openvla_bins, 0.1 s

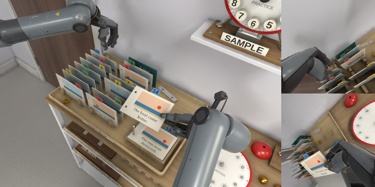R 78 73 677, -87 -22 45, 36 36 86, 0, tips 17 40 123, 24 55 124, 6 53 124, -14 42 56. L -125 -188 837, -8 71 70, -58 54 -62, 12, tips 17 -33 124, 25 -62 124, 6 -61 125, -13 -40 66. Base. Camera 727, 2 -66 -75

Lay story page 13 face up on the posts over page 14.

132 135 129 115 124 132 0 128 128 128 128 128 128 128 128 128 128 128 128 117 121 141 135 132 125 35 128 128 128 128 128 128 128 128 128 128 128 128 128 128 128
